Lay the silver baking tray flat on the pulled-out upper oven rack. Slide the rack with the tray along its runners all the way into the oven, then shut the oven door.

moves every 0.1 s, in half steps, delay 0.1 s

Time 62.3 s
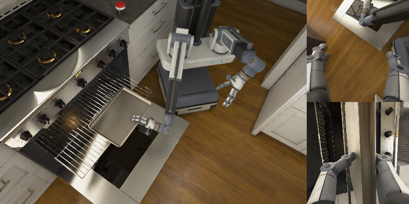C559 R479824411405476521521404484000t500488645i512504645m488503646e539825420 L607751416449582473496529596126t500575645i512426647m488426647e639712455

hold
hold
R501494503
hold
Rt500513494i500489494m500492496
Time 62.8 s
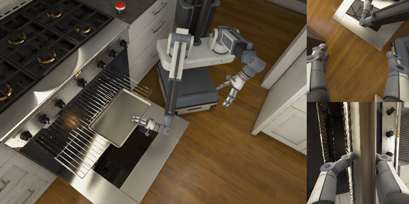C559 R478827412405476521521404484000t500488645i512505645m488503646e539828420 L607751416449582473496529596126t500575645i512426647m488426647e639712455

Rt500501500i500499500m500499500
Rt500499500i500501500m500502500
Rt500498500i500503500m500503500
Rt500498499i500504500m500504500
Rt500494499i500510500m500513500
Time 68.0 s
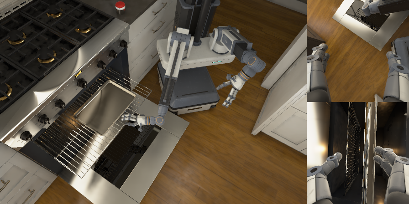C559 R463834411402521506479402501072t500455646i512544646m488544647e528809430 L607751416449582473496529596126t500575645i512426647m488426647e639712455

Rt500491500i500509500m500509500
Rt500484500i500516500m500516500
Ri500515500
hold
hold
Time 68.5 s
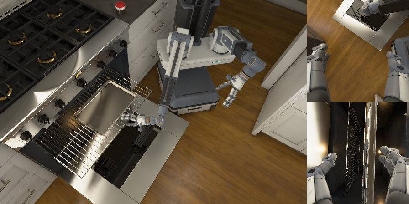C559 R463834411402521506479402501101t500441646i512558647m488558647e528809430 L607751416449582473496529596126t500575645i512426647m488426647e639712455

hold
Rm500501500
hold
R493498506
R480498515
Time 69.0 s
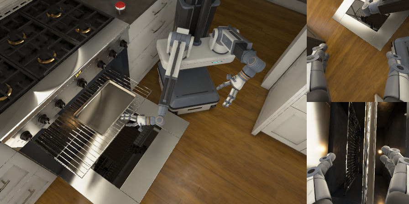C559 R463834411402521506479402501104t500439646i512560646m488560647e528809430 L607751416449582473496529596126t500575645i512426647m488426647e639712455

R469498525
R462496529
R460496530
R457496531
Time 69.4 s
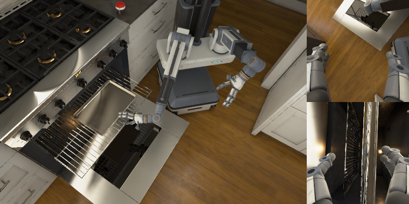C559 R458834415402521506479402501104t500439646i512560646m488560647e523809434 L607751416449582473496529596126t500575645i512426647m488426647e639712455

R448498536
R433498546
R420498554
R413498559
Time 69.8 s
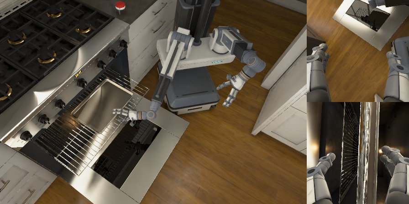C559 R447834423402521507479402501104t500439646i512560646m488560647e515809440 L607751416449582473496529596126t500575645i512426647m488426647e639712455

R411496560
R410496562
R411498560
R411498560
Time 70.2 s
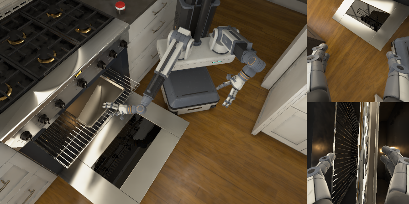C559 R429834434402521507479402501104t500439646i512560646m488560647e500809450 L607751416449582473496529596126t500575645i512426647m488426647e639712455

R411498560
R410496562
R413496561
R417496556499498502500
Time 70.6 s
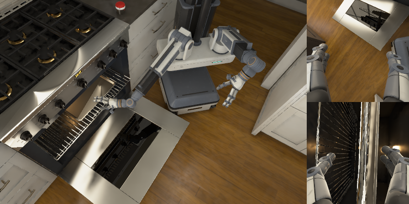C559 R410834446403521507479402501104t500439646i512560646m488560647e485809459 L607751416449582473496529596126t500575645i512426647m488426647e639712455

R430496547
R448496536
R468496523
hold
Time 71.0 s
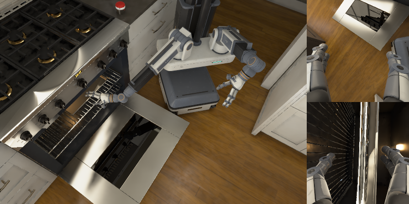C559 R396834455402521507479402501104t500439646i512560646m488560647e472809467 L607751416449582473496529596126t500575645i512426647m488426647e639712455

R496498505
hold
hold
R497496503
R493496506
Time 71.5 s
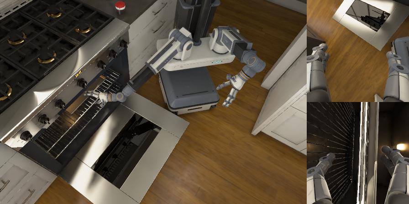C559 R394834457402521507479402501104t500439646i512560646m488560647e471810468 L607751416449582473496529596126t500575645i512426647m488426647e639712455

R490498508
R489498510
R489498510
R490496508
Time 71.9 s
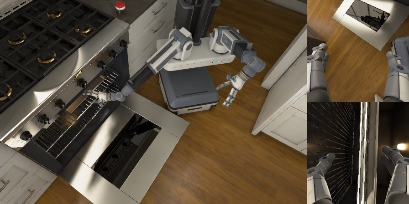C559 R392834458402521507479402501104t500439646i512560646m488560647e469810468 L607751416449582473496529596126t500575645i512426647m488426647e639712455

R490496508
R489498510
R486498511
R502498501
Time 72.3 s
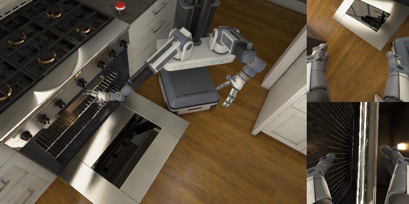C559 R391834458402520507480402501104t500439646i512560646m488560647e468810469 L607751416449582473496529596126t500575645i512426647m488426647e639712455

hold
R498498499
R497496501500498500500
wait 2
R521494488t500505500i500495500m500495500 L506498501
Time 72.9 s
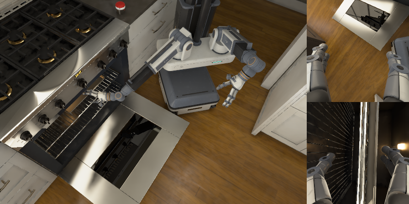C559 R391834458402520507480402501104t500439646i512560646m488560647e469810469 L607751416449582473496529596126t500575645i512426647m488426647e639712455

R546490471 L512498499500498500500
R570488453i500495500 L521498497500496500500
R582486445i500495500m500495500 L531498495500494500500
R590484442t500501500i500494500m500495500 L540498494500492500500
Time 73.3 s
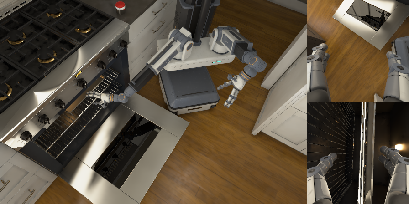C559 R400832453402520507480402501096t500443646i512556646m488556647e476808465 L610751415450582472495529595126t500575645i512426647m488426647e641712455

R590482442t500502500m500495500 L545498494500490500500
R590486442t500503500i500494500m500495500 L546498495500490500500
R594488444499500497500t500504500i500494500m500495500 L549498494500490500500
R598496450t500504500m500495500 L549498494500490500500
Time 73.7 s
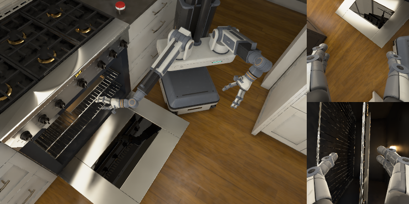C559 R419830441402520507480402501088t500445646i512550646m488551647e492806455 L619751414452582469488529595126t500575645i512426647m488426647e647712456

R600502460500498496500t500504500i500495500m500495500 L546498495500490500500
R601512467501498494500t500504500i500495500m500495500 L541498497500492500500
R601514472499498493500t500504500i500495500m500495500 L536496499498494499500
R603516472499498493500t500504500i500495500m500495500 L526496501498494499500
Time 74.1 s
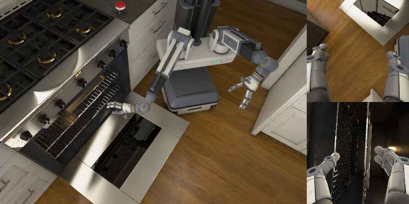C559 R440830432403523505477403501078t500450646i512544646m488545647e510805449 L628751412454582466482529594126t500575645i512426647m488426647e654712456

R602516474499498493500t500504500i500495500m500495500 L515498500
R602518474500498491500t500504500i500495500m500495500 L506498501
R602518474500498491500t500504500i500495500m500495500
R603518472499498493500t500504500i500495500m500495500
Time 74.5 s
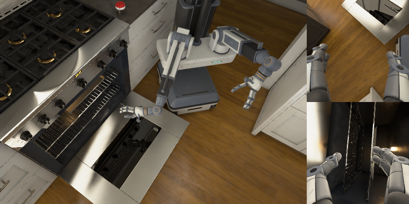C559 R462835426404528503472404501068t500454646i512538646m488540647e527805446 L632751412455582464479530593126t500575645i512426647m488426647e657712457

R603518472499498493500t500504500i500495500m500495500
R603518472500498491500t500505500i500495500m500495500
R602518474502498492500t500505500i500495500m500495500
R602518474502496492500t500505500i500495500m500495500
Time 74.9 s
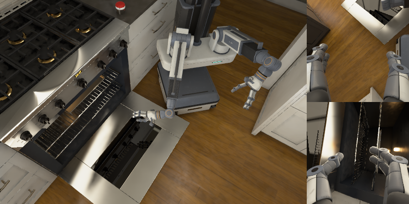C559 R485839421406534502466406501058t500459646i512533646m488534647e544806442 L632751412455582464479530593126t500575645i512426647m488426647e656712457

R602520474503496493500t500505500i500495500m500495500
R602522474508494493500t500505500i500495500m500495500
R601526472514490493500t500505500i500495500m500495500
R598528473519486493500t500506500i500495500m500495500
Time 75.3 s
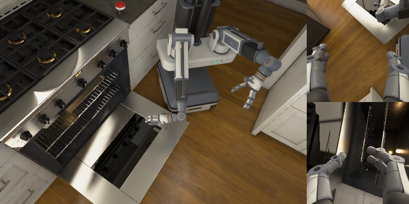C559 R507844415408538500462408496046t500465646i512527646m488529647e562808438 L632751412455582464479530593126t500575645i512426647m488426647e656712457

R596530474522484495500t500506500i500495500m500495500
R587532478528480495500t500506500i500495500m500495500
R575532481530480496500t500506500i500495500m500495500
R567530483529480498500t500506500i500495500m500495500
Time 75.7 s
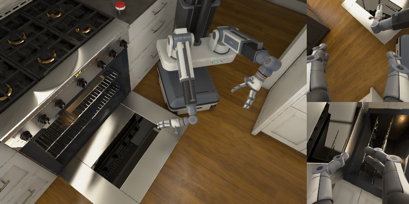C559 R527851410409541495461411476034t500471646i512522646m488523647e578813435 L632751412455582464479530593126t500575645i512426647m488426647e656712457

R566530482529480498500t500506500i500495500m500495500
R565530484530478496500t500506500i500495500m500495500
R563528483530478496500t500506500i500495500m500495500
R563528483529480498500t500506500i500495500m500495500
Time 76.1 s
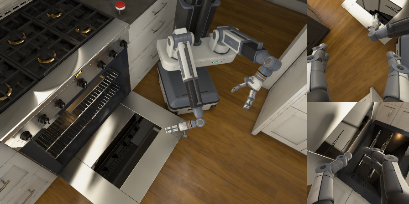C559 R541858406411544491465420451021t500478646i512516646m488517647e589818433 L632751412455582464479530593126t500575645i512426647m488426647e656712457

R563528483529480498500t500506500i500495500m500495500
R563528483529480498500t500506500i500495500m500495500
R563528483530480496500t500506500i500495500m500495500
R566530482530480496500t500506500i500495500m500495500
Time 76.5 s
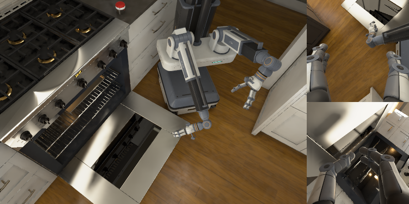C559 R555864402413547488474433430009t500486646i512511647m488512647e600822430 L632751412455582464479530593126t500575645i512426647m488426647e656712457

R565528484529478498500t500506500i500495500m500494500
R560528484528480497500t500506500m500495500
R558526485526482496500t500507497i500495498m500494498
R548522487523484497500t500516492i500487494m500487494
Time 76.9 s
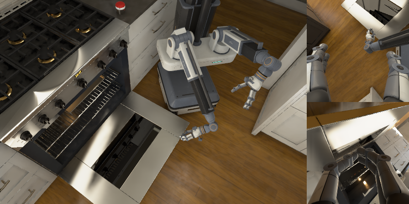C559 R569871399415551486485451414000t500493646i512505647m488506647e610827427 L632751412455582464479530593126t500575645i512426647m488426647e656712457

R535514490516488499500t500519489i500484492m500484492
R518506495509494500500m500486493
R507500499t500510495i500492496m500492496
Rt500502498i500498499m500498499
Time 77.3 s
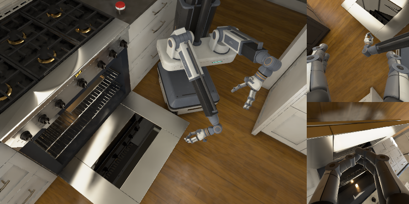C559 R577875397417553485492462408000t500497644i512502645m488502645e616829425 L632751412455582464479530593126t500575645i512426647m488426647e656712457

Rt500499500i500501500m500501500
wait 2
Ri500499500
L501496503
hold
L499496502
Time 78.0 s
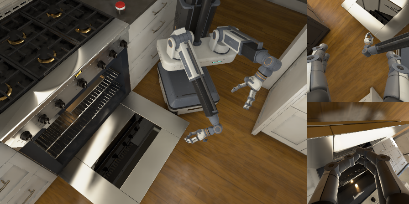C559 R577875397417553485492462408000t500495644i512503646m488504646e617829425 L632751412455582464479530593126t500575645i512426647m488426647e657712457

hold
Rm500499500
R500500500 L499500502
R500510500e500512500 L499508502e500512500
R500524500e500526500 L499522502e500526500
R499536502e498538499 L499536502e500538500
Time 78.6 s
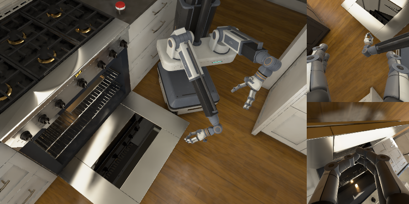C559 R577876397417553485492462408000t500495644i512503646m488504646e617830425 L632752412455582464479530593126t500575645i512426647m488426647e656713457

R499544502e499546502 L499546502e502548501
R500544500e500546500 L499546502e502548501
R500538500e500538500 L500536500e502540501
R500532500e500534500 L499530502e500534500
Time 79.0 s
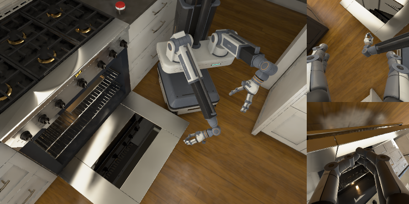C559 R577886397417553485492462408000t500495644i512503646m488504646e617839425 L632762412455582464479530593126t500575645i512426647m488426647e656722457

R499530502e497534501 L501530503e500534500
R500534500e499536502 L501534503e500538500
R500526500e498528499 L500526500e500530500
R500528500e500530500 L499528502e500532500
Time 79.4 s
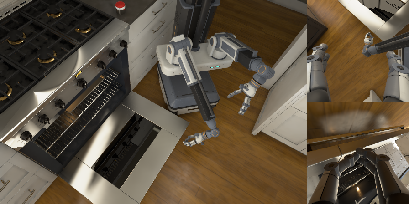C559 R577893397417553485492462408000t500495644i512503646m488504646e617847425 L632769412455582464479530593126t500575645i512426647m488426647e657730457

R499530502e499532502 L499530502e500534500
R500526500e499530502 L499526502e500530500
R500520500e500524500 L499520502e500524500
R500526500e498530499 L499526502e500530500
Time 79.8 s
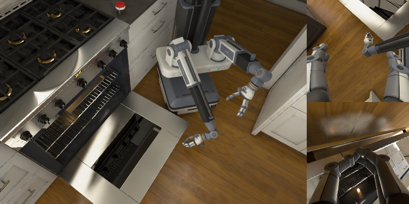C559 R577900397417553485492462408000t500495644i512503646m488504646e617853425 L632775412455582464479530593126t500575645i512426647m488426647e657736457

R500538500m500498500 L499538502e501542498
R500534500t500502500i500498500e500536500 L500534500e500536500
R499524502e499528502 L500524500e501528498
R499526502m500499499e497530503 L499526502e500532500
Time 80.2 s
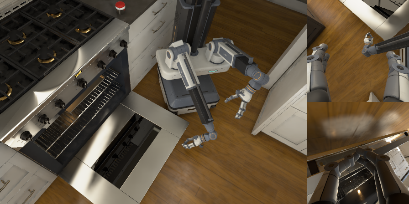C559 R577907397417553485492462408000t500495645i512503646m488503646e617860424 L632782412455582464479530593126t500575645i512426647m488426647e656743457

R500530500t500501500i500499500e499534502 L499530502e500534500
R500524500e500528500 L499524502e500528500
R500512500m500499500 L499512502
hold
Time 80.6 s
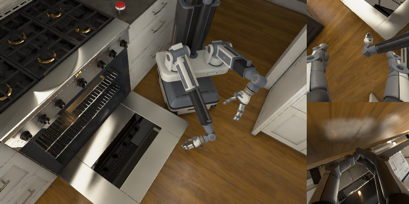C559 R577913397417553485492462408000t500495645i512503647m488503646e617866425 L632788412455582464479530593126t500575645i512426647m488426647e656749457

hold
Ri500500499m500499500
L500498500
hold
Rm500499499
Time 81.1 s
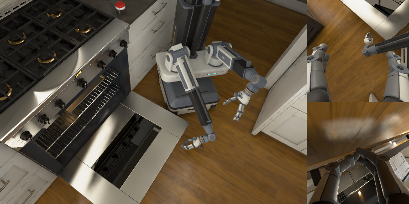C559 R577913397417553485492462408000t500495645i512504646m488504647e617867425 L632789412455582464479530593126t500575645i512426647m488426647e656750457

Ri500499500
hold
Rt500502499
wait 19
R486500511
R471504520
R462506525502500501500
R462504525
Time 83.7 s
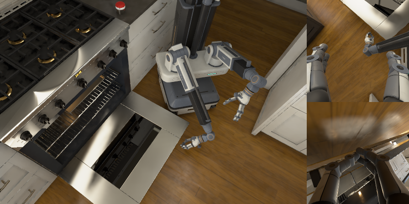C559 R574914399417553485492462408000t500495645i512504647m488504646e614868427 L632789412455582464479530593126t500575645i512426647m488426647e656750457

R462498525
R468490523501500503500
R478474514
R490458507503500503500
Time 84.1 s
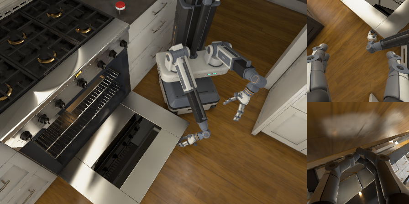C559 R566914404416553486493463407000t500495645i512504647m488504647e607868431 L632789412455582464479530593126t500575645i512426647m488426647e656750457

R491442505502502505500
R491438505 L501496503500500500500
R491436505498502504500
R489428506498502504500
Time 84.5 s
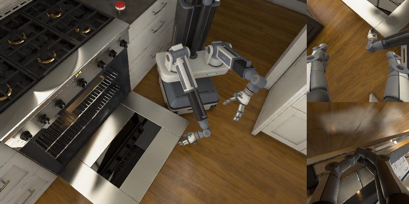C559 R566908404415552486494466406000t500495645i512504647m488504647e607861432 L632789412455582464479530593126t500575645i512426647m488426647e657750457

R487416509500502504500
R484404510499504506500
R479394512499504506500 L498496504
R475388515502504505500
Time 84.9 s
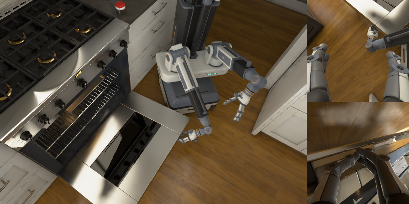C559 R564892405414549487495467406000t500496645i512504647m488504647e606850433 L632789412455582464479529593126t500575645i512426647m488426647e657750457

R471380520502504505500
R467378520501506507500
R463376523503508508500
R460378525504508506500i500498499
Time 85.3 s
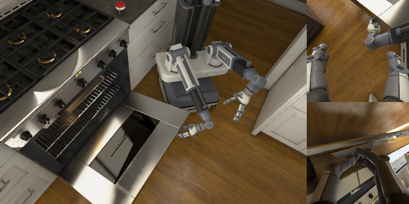C559 R560871407412547490495471405000t500496645i512504647m488504647e603833435 L632789412455582464479529593126t500575645i512426647m488426647e656750457

R455378530502508505500
R451380530500508504500
R447382533501508503500
R446384537501510503500
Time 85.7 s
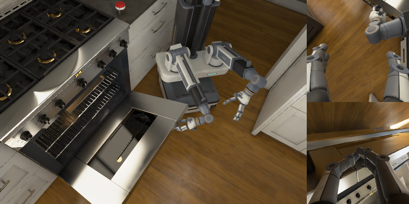C559 R553849412411544495493475403000t500495645i512504646m488504647e597816438 L632789412455582464479529593126t500575645i512426647m488426647e656750457

R440386539500510504500
R437390541502510505500m500498499
R432392543503510503500
R431394545503510503500
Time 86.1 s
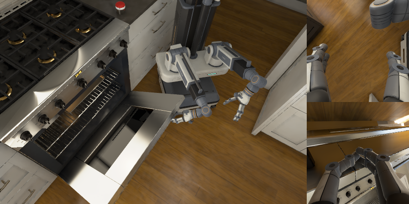C559 R543829419410544500489478403000t500496645i512504646m488505647e589800443 L632789412455582464479529593126t500575645i512426647m488426647e656750457

R427398548503512503500m500497499
R424402551505512504500
R419404553505514504500
R418408555505514504500
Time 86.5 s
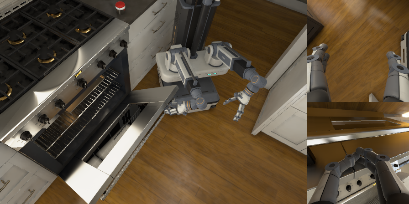C559 R530810427410544507484481403000t500496645i512504646m488505647e578785448 L632789412455582464479529593126t500575645i512426647m488426647e656750457

R415414556505516504500t500502499
R413418559506516505500
R411422560506516505500
R408426561506516505500
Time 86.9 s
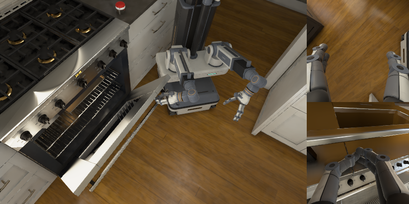C559 R514795436411543516476486404000t500496645i512504646m488506647e565774451 L632789412455582464479529593126t500575645i512426647m488426647e656750457

R407432563505516503500
R406436565505516503500
R404440566505518503500i500498499m500495499
R404444566507518503500
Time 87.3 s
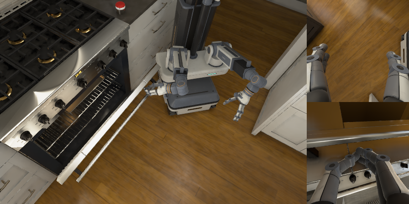C559 R497782447413542526467491406000t500496645i512504646m488507647e551765456 L632789412455582464479529593126t500575645i512426647m488426647e656750457

R408450566507516503500
R412458563505514503500
R416464558505512504500
R420468558505510504500
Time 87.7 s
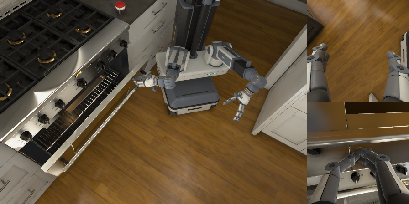C559 R479774458416540537458495409000t500496645i512504646m488507647e536759459 L632789412455582464479529593126t500575645i512426647m488426647e656750457

R430474552503510503500
R437478546501508503500
R443482542502506501500
R446484541502506501500
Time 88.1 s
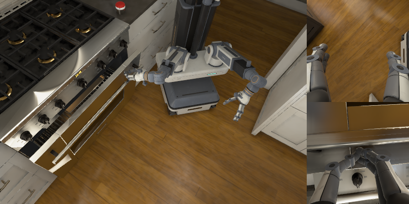C559 R465770467418538542453497412000t500496645i512504646m488505646e524756463 L632789412455582464479529593126t500575645i512426647m488426647e656750457

R450486537
R456488533499504502500
R469492525500504500500
R476494518
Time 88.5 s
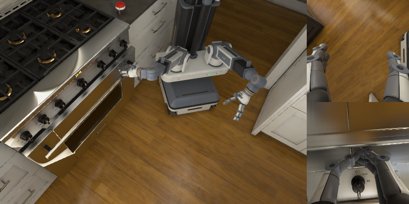C559 R456768474419538545451498413000t500496645i512503646m488504646e516755467 L632789412455582464479529593126t500575645i512426647m488426647e656750457

R483496512m500498499
R487496509
R487496509500502500500 L500498500
R487496509
